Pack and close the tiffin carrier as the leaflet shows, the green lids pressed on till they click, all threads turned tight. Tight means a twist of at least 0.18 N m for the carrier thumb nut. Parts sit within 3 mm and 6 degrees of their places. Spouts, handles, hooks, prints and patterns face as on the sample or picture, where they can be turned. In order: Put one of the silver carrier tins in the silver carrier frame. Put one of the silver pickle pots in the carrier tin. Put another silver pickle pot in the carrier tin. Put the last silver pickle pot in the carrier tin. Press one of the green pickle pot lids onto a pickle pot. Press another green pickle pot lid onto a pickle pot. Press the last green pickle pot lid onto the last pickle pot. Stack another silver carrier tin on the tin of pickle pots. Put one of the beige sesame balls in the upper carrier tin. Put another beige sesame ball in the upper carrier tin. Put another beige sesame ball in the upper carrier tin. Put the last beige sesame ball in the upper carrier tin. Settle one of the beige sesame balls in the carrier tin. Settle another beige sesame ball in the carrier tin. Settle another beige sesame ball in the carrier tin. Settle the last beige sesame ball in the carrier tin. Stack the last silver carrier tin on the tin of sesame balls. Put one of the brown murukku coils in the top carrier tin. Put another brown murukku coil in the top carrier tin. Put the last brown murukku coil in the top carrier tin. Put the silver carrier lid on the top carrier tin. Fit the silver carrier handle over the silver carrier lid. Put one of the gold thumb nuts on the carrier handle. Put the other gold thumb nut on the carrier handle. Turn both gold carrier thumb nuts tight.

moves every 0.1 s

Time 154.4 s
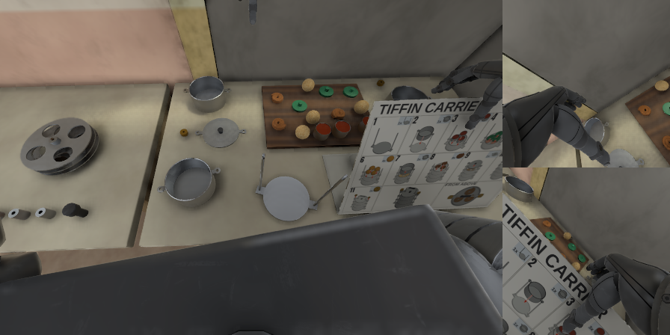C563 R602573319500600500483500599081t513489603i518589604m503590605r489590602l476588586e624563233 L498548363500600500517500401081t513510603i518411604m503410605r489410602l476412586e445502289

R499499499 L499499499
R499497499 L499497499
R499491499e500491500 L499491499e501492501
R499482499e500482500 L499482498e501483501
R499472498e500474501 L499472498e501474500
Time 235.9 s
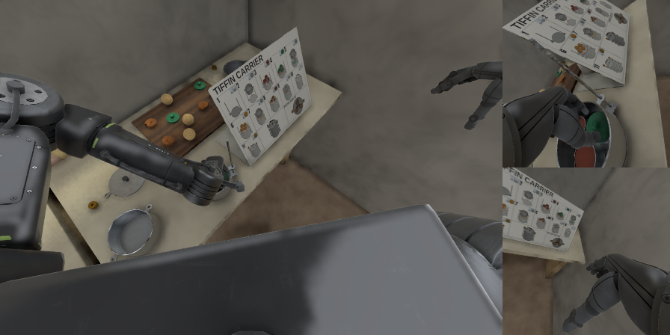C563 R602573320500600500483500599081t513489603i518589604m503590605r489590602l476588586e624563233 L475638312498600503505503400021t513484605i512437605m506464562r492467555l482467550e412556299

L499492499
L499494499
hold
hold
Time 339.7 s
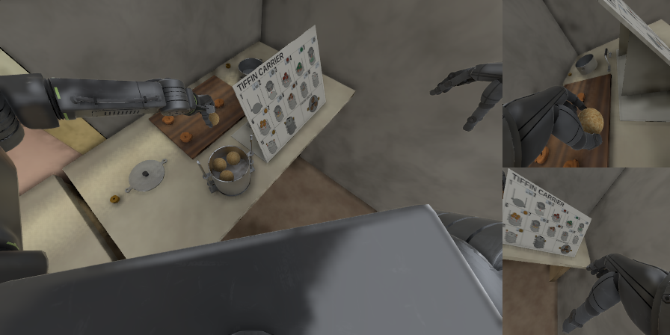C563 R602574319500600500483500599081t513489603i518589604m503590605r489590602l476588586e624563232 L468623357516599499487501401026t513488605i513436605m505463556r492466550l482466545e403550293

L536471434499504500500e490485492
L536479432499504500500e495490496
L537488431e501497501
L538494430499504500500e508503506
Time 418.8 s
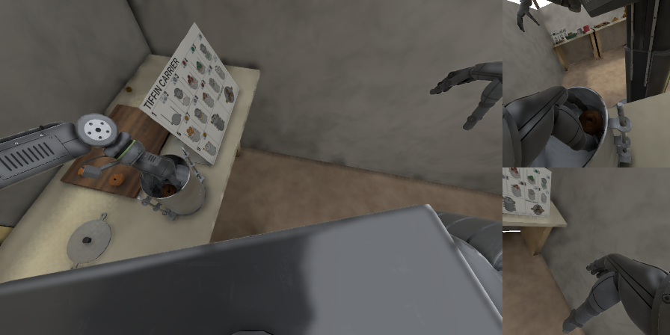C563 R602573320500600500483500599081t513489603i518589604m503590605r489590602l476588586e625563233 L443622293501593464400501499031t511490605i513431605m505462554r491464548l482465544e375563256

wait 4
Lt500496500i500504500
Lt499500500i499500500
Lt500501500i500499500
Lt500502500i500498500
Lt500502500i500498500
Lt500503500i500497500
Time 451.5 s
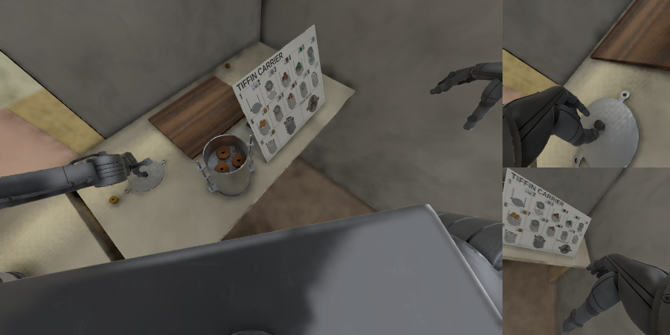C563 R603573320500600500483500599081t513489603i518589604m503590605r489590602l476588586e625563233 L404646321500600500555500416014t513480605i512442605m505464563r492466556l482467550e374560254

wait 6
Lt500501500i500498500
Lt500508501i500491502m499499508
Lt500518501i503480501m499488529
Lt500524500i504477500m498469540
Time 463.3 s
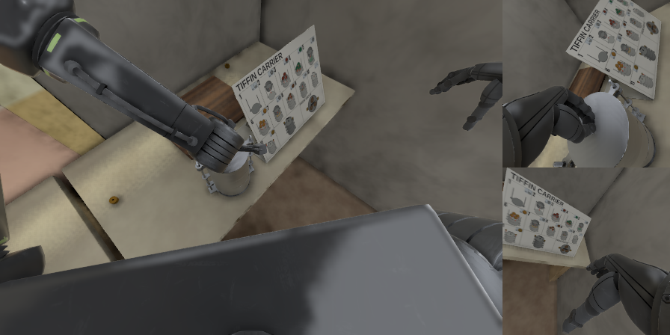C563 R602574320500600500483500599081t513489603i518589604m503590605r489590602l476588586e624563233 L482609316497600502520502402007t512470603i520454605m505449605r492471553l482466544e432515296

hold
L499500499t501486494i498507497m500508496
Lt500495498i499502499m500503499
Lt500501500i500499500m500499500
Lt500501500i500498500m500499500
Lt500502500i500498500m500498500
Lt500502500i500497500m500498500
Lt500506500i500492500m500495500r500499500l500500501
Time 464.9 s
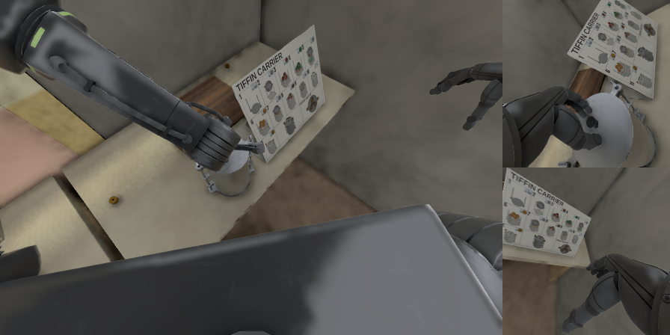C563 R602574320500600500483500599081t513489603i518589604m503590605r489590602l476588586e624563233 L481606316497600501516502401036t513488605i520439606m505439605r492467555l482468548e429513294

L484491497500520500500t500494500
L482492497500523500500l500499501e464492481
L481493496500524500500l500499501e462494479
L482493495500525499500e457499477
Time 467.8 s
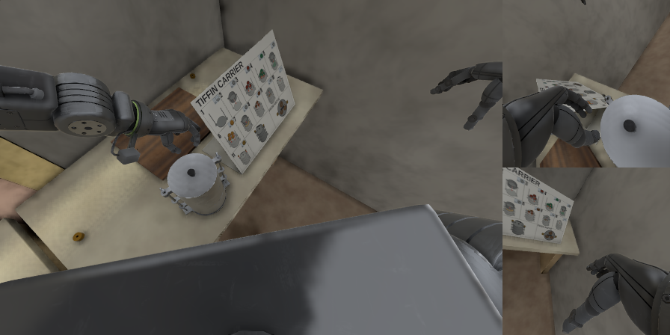C563 R603573320500600500483500599081t513489603i518589604m503590605r489590602l476588586e625563233 L460597313500600501421501439031t513482605i520439606m505439605r492467555l482467550e389514264

B532460438
B526468449
B518478464
B509490482
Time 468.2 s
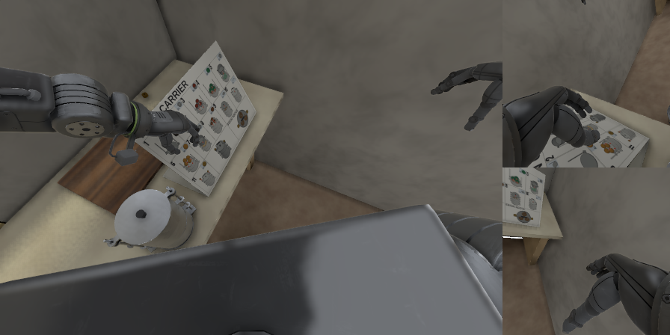C563 R602574319500600500483500599081t513489603i518589604m503590605r489590602l476588586e623563231 L459597312499600501421500439031t513482605i520439606m505439605r492467555l482467550e386514262

B508497489
B517499480
B532496462
B544493447
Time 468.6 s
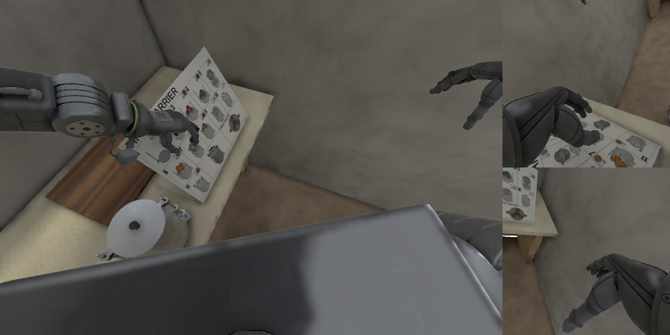C562 R603572321501600501483499599081t513489603i518589604m503590605r489590602l476588586e626563237 L460597314500600502421502439031t513482605i520439606m505439605r492467555l482467550e389514267

B552491439
B554490435
B552491437
B546492443
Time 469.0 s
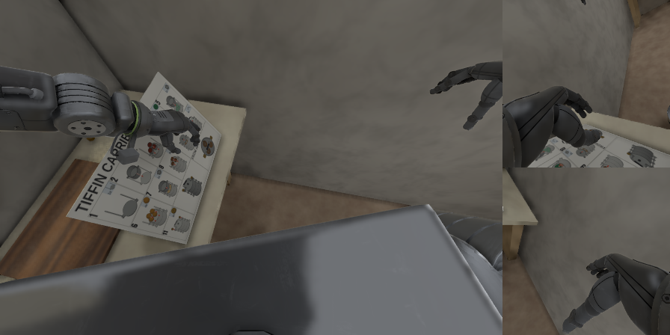C563 R603574320500600499483501599081t513489603i518589604m503590605r489590602l476588586e625563232 L460598313500600501421501439031t513482605i520439606m505439605r492467555l482467550e388514263

B537494456
B524496471
hold
hold
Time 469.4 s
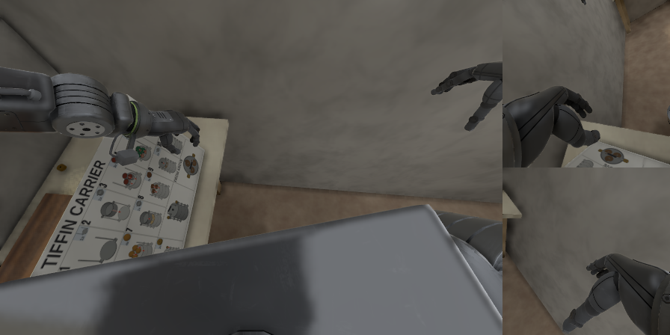C563 R603574319500600499483501599081t513489603i518589604m503590605r489590602l476588586e624563230 L460597312500600501421500439031t513482605i520439606m505439605r492467555l482467550e388514261

hold
hold
hold
hold
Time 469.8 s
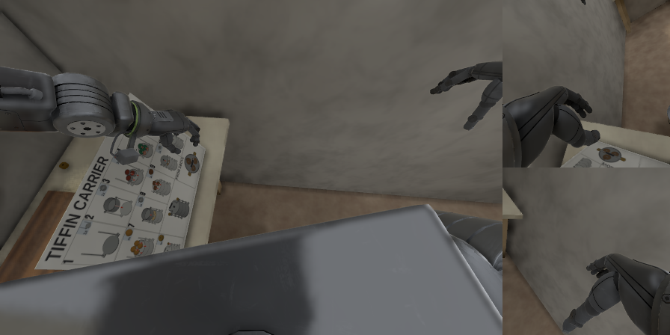C563 R602573320500600500483500599081t513489603i518589604m503590605r489590602l476588586e625563234 L460597313500600502421501439031t513482605i520439606m505439605r492467555l482467550e388514265

hold
hold
hold
hold
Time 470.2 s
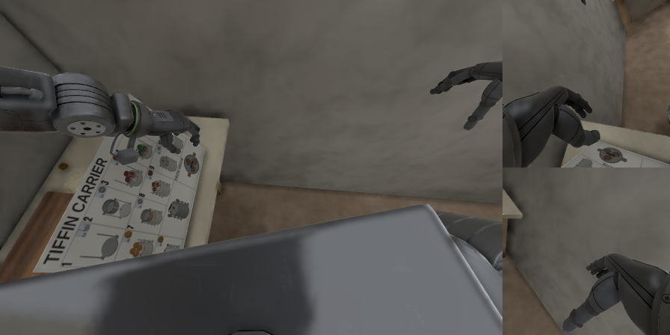C563 R603573320500600500483500599081t513489603i518589604m503590605r489590602l476588586e624563233 L460597313500600501421501439031t513482605i520439606m505439605r492467555l482467550e388514264

hold
hold
hold
hold
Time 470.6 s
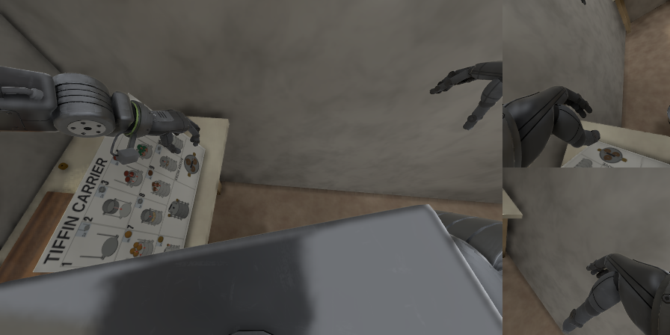C563 R602573320500600500483500599081t513489603i518589604m503590605r489590602l476588586e625563233 L460597313500600501421501439031t513482605i520439606m505439605r492467555l482467550e388514264

L491494501500503500500t500497500i500503500m501503500e492505492
L481487503500506500500t500493499i500505499m500503499e480519482
L466477508500512500500t500498500i500503500m500502500e465541470
L453468509500517500500t500493499i500504499m500503499e461553464
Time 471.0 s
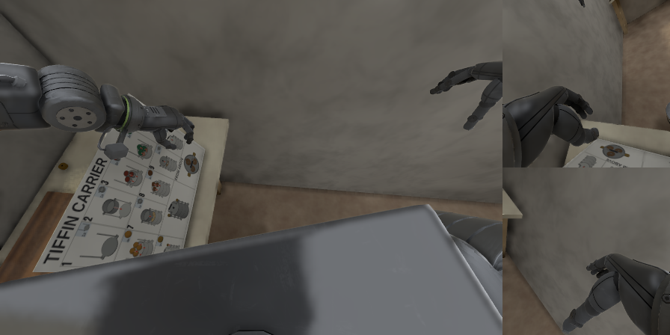C563 R602573320500600500483500599081t513489603i518589604m503590605r489590602l476588586e624563233 L455594315499600502418500443023t513478604i520443605m505442605r492467555l482467550e383518260

L442462510499521500500t500501500i500499500m500501500e465555465
L436459510499523499500
L431463511499525499500m500499501
L429470513500526499500
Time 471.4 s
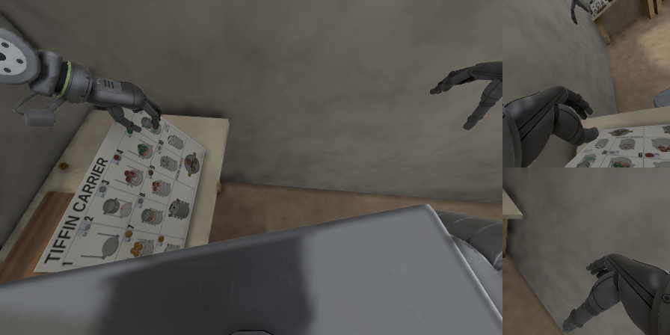C563 R603573320500600500483500599081t513489603i518589604m503590605r489590602l476588586e625563233 L438583319500600501408500462023t513478604i520443605m505443605r492467555l482467550e375533251

L426482515500526500500
L425494516500525500500e502505511
L427506515500524501500e505502518
L432516514499522501500e510491524
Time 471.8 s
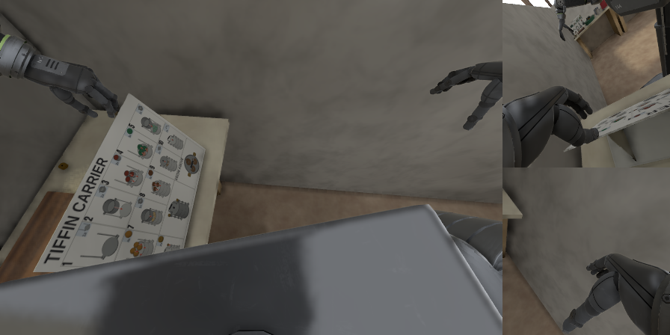C563 R603573320500600500483500599081t513489603i518589604m503590605r489590602l476588586e625563233 L415580324501600501401501487024t513479604i520442605m505442605r492467555l482467550e374536252

L439530512500519501500e512488527
L448544511500516502500e514490530
L461558508501512502500e509508528
L475569505e504526522
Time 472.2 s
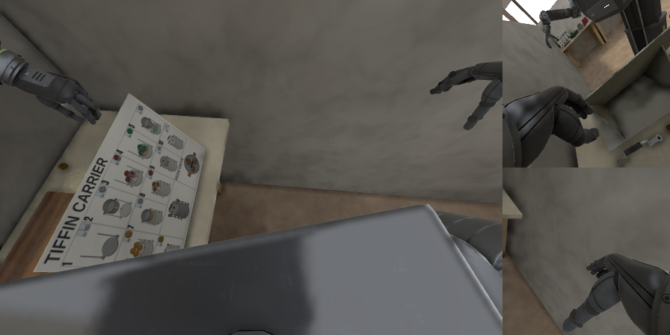C563 R603573320500600500483500599081t513489603i518589604m503590605r489590602l476588586e625563233 L399591327502600500400502506024t513479604i520442605m505442605r492467555l482467550e377534259

L487576502500504502500e501538518
L494579500e501541513
L498578499
L500576499
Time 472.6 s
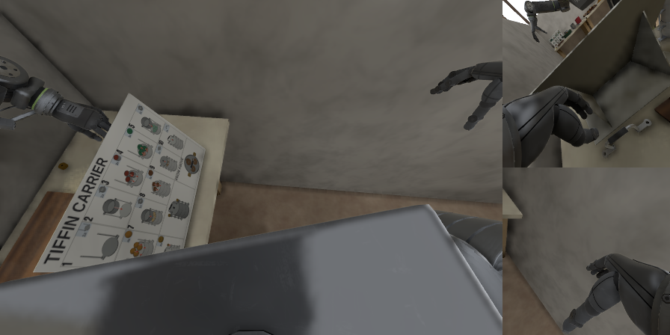C563 R603573320500600500483500599081t513489603i518589604m503590605r489590602l476588586e625563233 L396614328501600500400501509024t513479604i520442605m505442605r492467555l482467550e378545264

L500564499
L500548498
L500530498
L500518498
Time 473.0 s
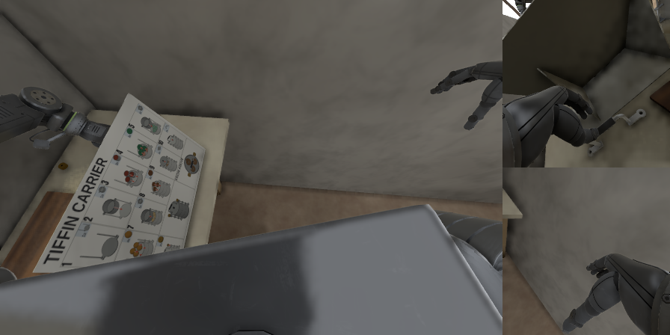C563 R603573320500600500483500599081t513489603i518589604m503590605r489590602l476588586e625563233 L396631328501600500400501509024t513479604i520442605m505442605r492467555l482467550e380554268

L500509499
L500505499
hold
hold
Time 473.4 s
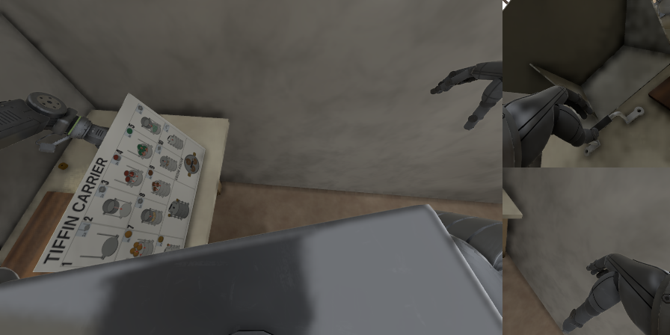C563 R603573320500600500483500599081t513489603i518589604m503590605r489590602l476588586e625563233 L396633328500600500400500509024t513479604i520442605m505442605r492467555l482467550e380556269

L500500499
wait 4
L501499500
hold
hold
hold
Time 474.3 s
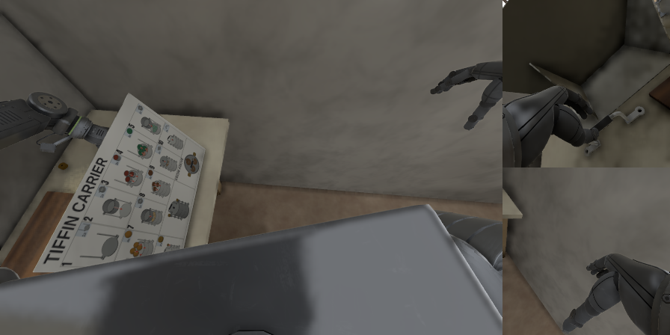C563 R603573320500600500483500599081t513489603i518589604m503590605r489590602l476588586e625563233 L396633328500600500400500509024t513479604i520442605m505442605r492467555l482467550e380556269

L501508499
L501515500
L501521500
L500522500
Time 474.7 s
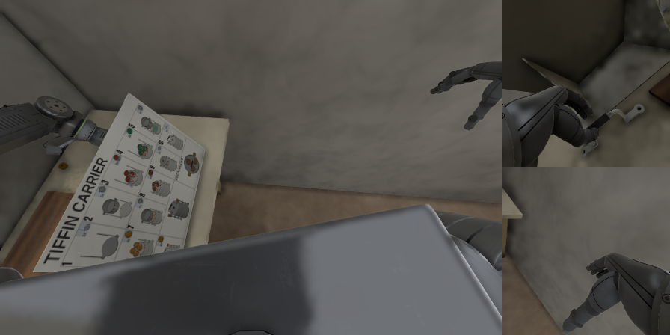C563 R603573320500600500483500599081t513489603i518589604m503590605r489590602l476588586e625563233 L396638329500600500400500509024t513479604i520442605m505442605r492467555l482467550e381558270

L500516499
hold
hold
hold
hold
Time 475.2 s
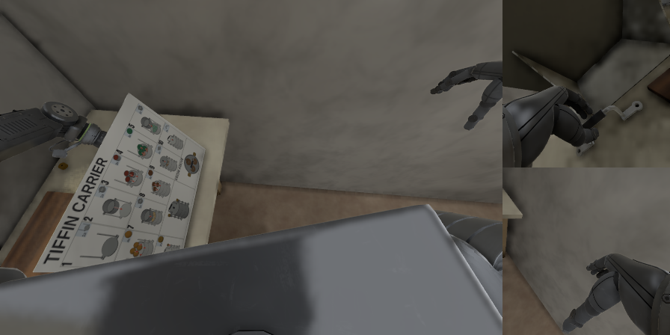C563 R603573320500600500483500599081t513489603i518589604m503590605r489590602l476588586e625563233 L396641328500600500400500509024t513479604i520442605m505442605r492467555l482467550e382560271

Lt500498500i500502500m500503500
Lt500496500i500504500m500505500
Lt500496500i500504500m500505500
Lt500496500i500504500m500505500
Lt500497500i500504500m500505500
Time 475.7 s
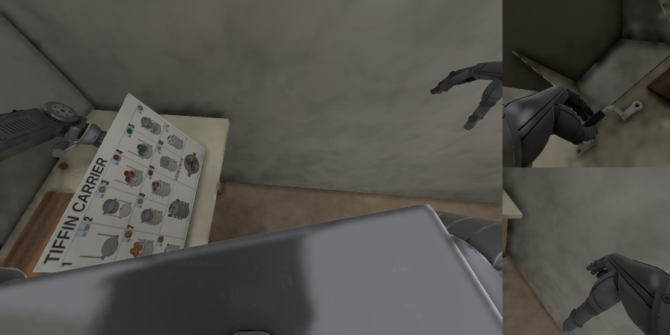C563 R603573320500600500483500599081t513489603i518589604m503590605r489590602l476588586e625563233 L396641328500600500400500509016t513475604i520446605m505447605r492467555l482467550e382560271

Lt500497500i500505500m500505500
Lt500497500i500505500m500506500
Lt500501500i500505500m500500499
Lt500498500i500501500m500502499
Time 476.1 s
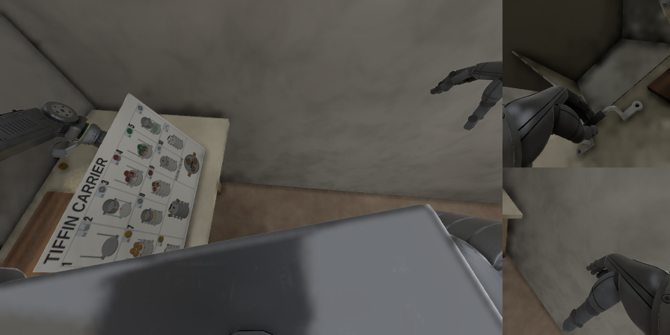C563 R603573320500600500483500599081t513489603i518589604m503590605r489590602l476588586e625563233 L396641328500600500400500509012t513475605i520451606m505451606r492467555l482467550e382560271

Lt501491498i499502499m500504498r500499499
Lt501484495i499505498m500507497r500500498l501500498
Lt502482494i498507497m499509496r500500497
hold
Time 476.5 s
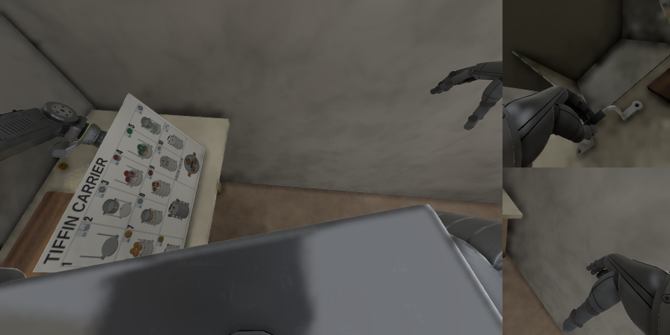C563 R603573320500600500483500599081t513489603i518589604m503590605r489590602l476588586e625563233 L396641328500600500400500509009t513473604i520451605m506451605r492466554l482467548e382560271

Li498508497m499510496r500500498l501500498
Li499508497r500500498
Lt501483494m500509496r500500498l500500498
hold
Lr499500498l500500498
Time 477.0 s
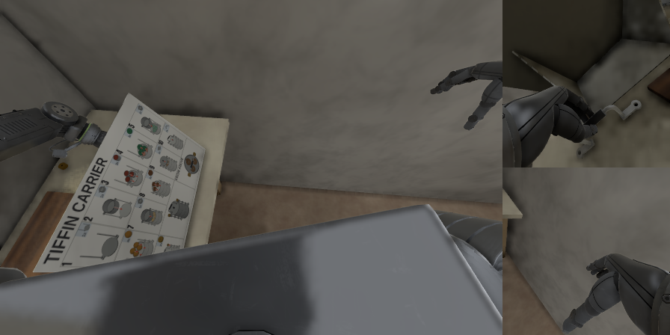C563 R603573320500600500483500599081t513489603i518589604m503590605r489590602l476588586e625563233 L396641328500600500400500509009t513473604i520451605m505452606r492467550l483467545e382560271

hold
Lr500502501
hold
hold
Lr500501501
Lr500501501
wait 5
L500491499
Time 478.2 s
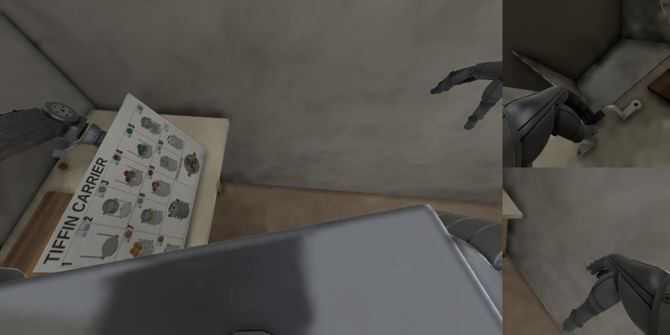C563 R603573320500600500483500599081t513489603i518589604m503590605r489590602l476588586e625563233 L396641328500600500400500509009t513473604i520451605m505452606r492470552l483467544e382560271

L500480499
L500465499
L500456498
L500456499
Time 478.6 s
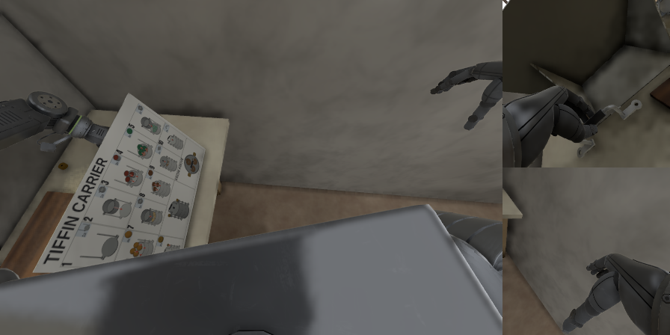C563 R603573320500600500483500599081t513489603i518589604m503590605r489590602l476588586e625563233 L396631328500600500400500509009t513473604i520451605m505452606r492470552l483467544e380556268

L500463499
L500475499
L500486499500500500500
hold
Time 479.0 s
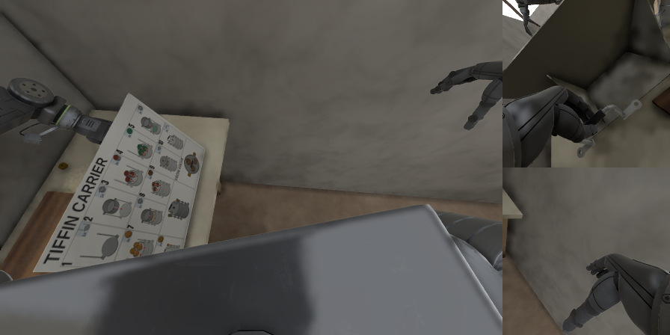C563 R603573320500600500483500599081t513489603i518589604m503590605r489590602l476588586e625563233 L396624328500600500400500509009t513473604i520451605m505452606r492470552l483467544e378552266

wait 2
L500499499
hold
B496500506
B488499516
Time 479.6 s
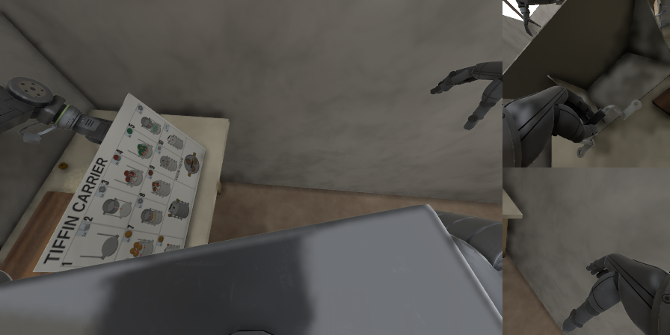C563 R603573320500600500483500599081t513489603i518589604m503590605r489590602l476588586e625563233 L396624328500600500400500509009t513473604i520451605m505452606r492470552l483467544e378552265

B478498529
R500498495 B470498541
B462497552
B455496561
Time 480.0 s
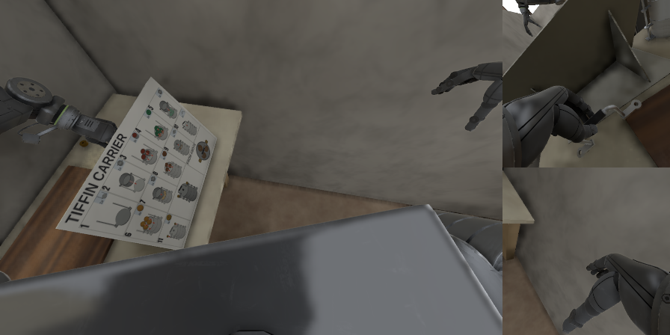C563 R603573319500600500483500599081t513489603i518589604m503590605r489590602l476588586e625563232 L396623328500600500400500509009t513473604i520451605m505452606r492470552l483467544e378552264

B449495568
B445494575
B442493579
B441492582
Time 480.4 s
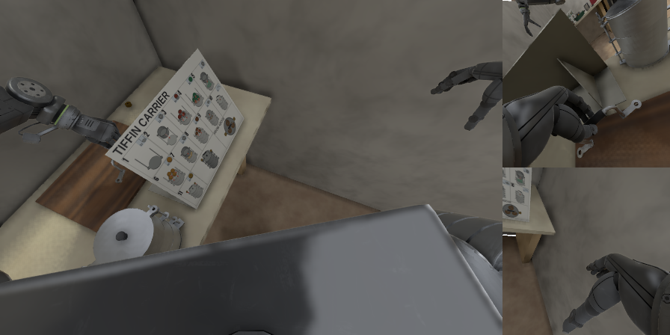C563 R603573319500600500483500599081t513489603i518589604m503590605r489590602l476588586e625563233 L396624328500600500400500509009t513473604i520451605m505452606r492470552l483467544e379552265

B440493582
B441493581
B443494577
B447494572
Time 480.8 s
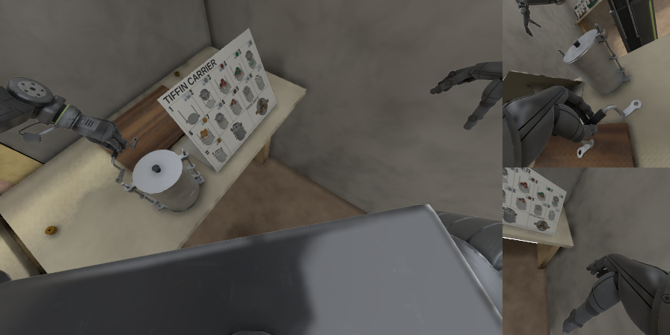C563 R603573320500600500483500599081t513489603i518589604m503590605r489590602l476588586e625563234 L396624329500600500400500509009t513473604i520451605m505452606r492470552l483467544e379552266

B453495565
B459496557
B466497547
B474498536
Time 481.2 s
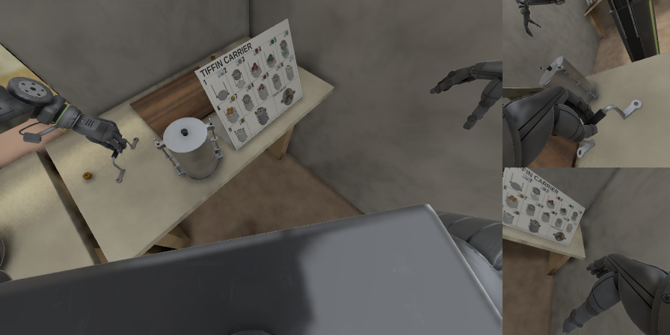C563 R602573320500600500483500599081t513489603i518589604m503590605r489590602l476588586e625563234 L396623329500600500400500509009t513473604i520451605m505452606r492470552l483467544e378552266

B483499523
B492500511
hold
hold
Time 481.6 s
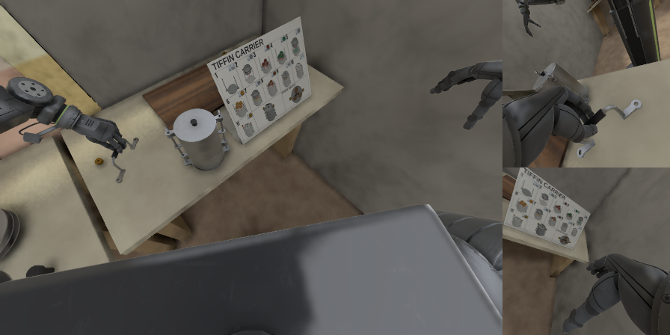C563 R602573320500600500483500599081t513489603i518589604m503590605r489590602l476588586e625563234 L396623329500600500400500509009t513473604i520451605m505452606r492470552l483467544e378552266

hold
hold
hold
hold
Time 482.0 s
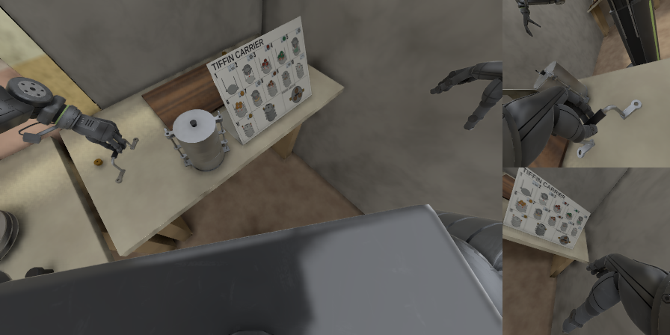C563 R603573320500600500483500599081t513489603i518589604m503590605r489590602l476588586e625563233 L396623328500600500400500509009t513473604i520451605m505452606r492470552l483467544e378552265

hold
hold
L501489499500499500500
L502478499500498500500
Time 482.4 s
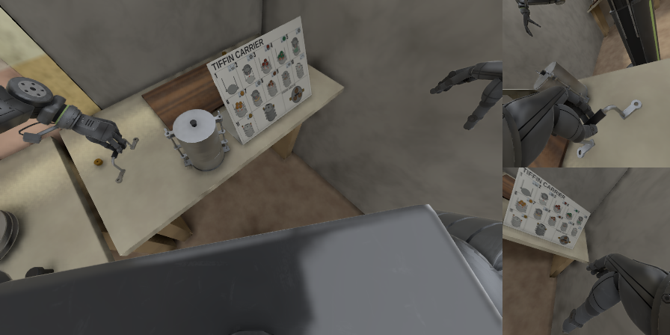C563 R603573320500600500483500599081t513489603i518589604m503590605r489590602l476588586e625563233 L396623328500600500400500509009t513473604i520451605m505452606r492470552l483467544e378552265

L507467500500492500500
L513463501500485500500
L519464503500478500500
L522468504500475500500e492486479
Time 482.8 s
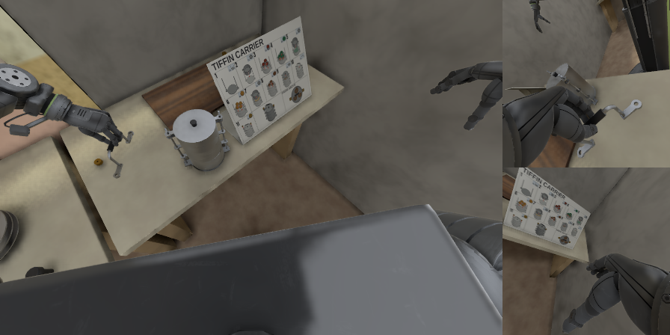C563 R603573320500600500483500599081t513489603i518589604m503590605r489590602l476588586e625563233 L399613329499600500400499497009t513473604i520451605m505452606r492470552l483467544e376548261

L524471505500473499500e493487480
L524474504500473499500e494487481
L525475504500472499500e495488482
L524475504500472499500e496488484
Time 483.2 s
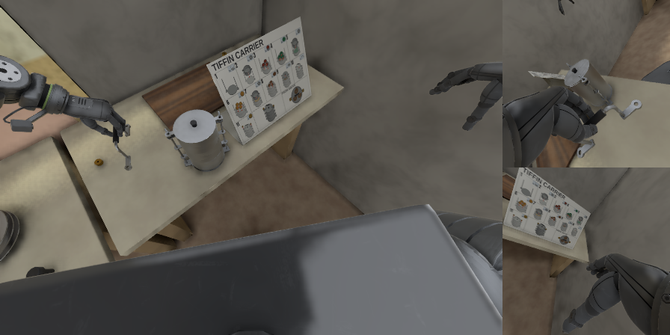C563 R603574320500600500483500599081t513489603i518589604m503590605r489590602l476588586e625563233 L406606331499600500405499469009t513473604i520451605m505452606r492470552l483467544e374545255

L525474504501472500500e498486488
L524474504501472500500e498488488
L525474504501473500500e499489491
L525474504500473499500e500491495
